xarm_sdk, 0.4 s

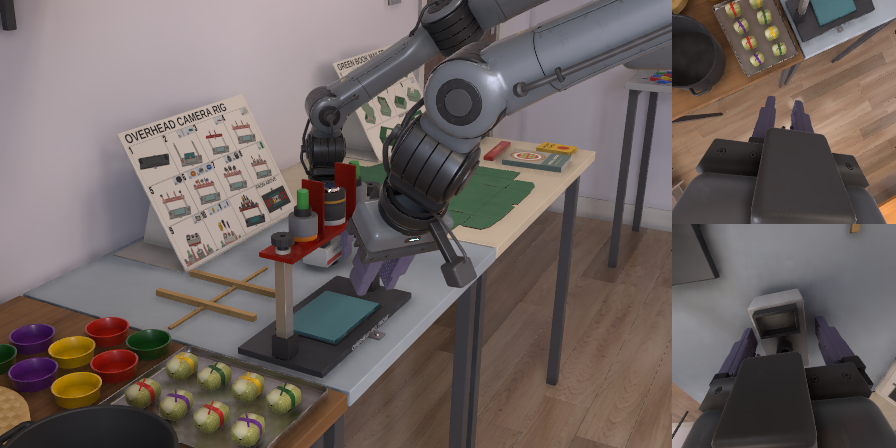R 565 -292 812, 0 0 -100, 96 -28 0, 84. L 376 422 1076, 33 -46 -83, -81 -58 0, 25. Base. Camera 266 1311 1480, 16 -92 -35, -99 -17 0
right.set_servo_cartesian([564.7, -292.0, 811.6, 179.9, 0.0, 73.5])
right.set_gripper_position(763)
left.set_servo_cartesian([375.9, 421.8, 1076.0, -180.0, -34.2, -54.5])
left.set_gripper_position(230)
base.move(0.0, 0.0, 0.0)

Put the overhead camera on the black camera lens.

right.set_servo_cartesian([565.1, -291.7, 811.9, 179.9, 0.0, 73.5])
right.set_gripper_position(438)
left.set_servo_cartesian([375.8, 422.1, 1076.0, -180.0, -34.2, -54.5])
base.move(0.2, -0.3, 0.0)
